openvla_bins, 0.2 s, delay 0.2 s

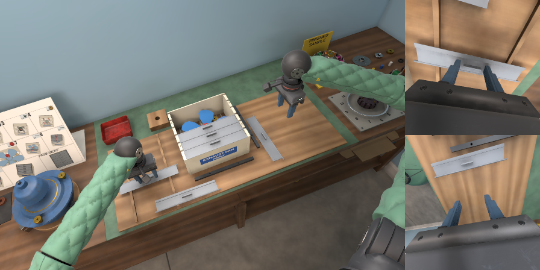R 314 -99 923, 12 57 81, -36 -74 57, 54. L -215 166 954, 12 57 82, -93 34 -11, 54. Base. Camera 879, -11 -58 -81

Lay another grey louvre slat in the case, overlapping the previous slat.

128 128 128 128 128 128 125 128 128 128 128 128 128 69 128 128 128
